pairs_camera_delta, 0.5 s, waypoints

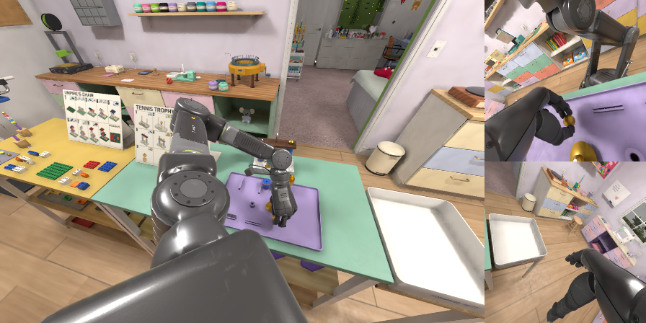R 507 223 88, 1 73 68, 91 -29 29, 96, tips 15 -12 123, 21 106 124, 4 106 125, -13 107 122, -28 104 102. L 122 205 609, 1 73 68, -15 -67 73, 18, tips 15 -27 124, 24 -59 126, 6 -61 125, -10 -40 61, -21 -40 56. Base. Head 66 42. Camera 611, -1 -73 -68

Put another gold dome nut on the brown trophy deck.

R: position x=+0 y=-1 z=+1 thumb thumb_x=+0 thumb_y=+0 thumb_z=+0 | L: position x=-6 y=-66 z=+14 rotation rx=-0.6 ry=-25.6 rz=-23.5 grip=-15 thumb thumb_x=+1 thumb_y=-9 thumb_z=-2 index index_x=-1 index_y=+5 index_z=-2 middle middle_x=+0 middle_y=+3 middle_z=-1 ring ring_x=+0 ring_y=-1 ring_z=-4 little little_x=+0 little_y=+0 little_z=-3 | base forward=+0 left=+0 turn_left=+0.0
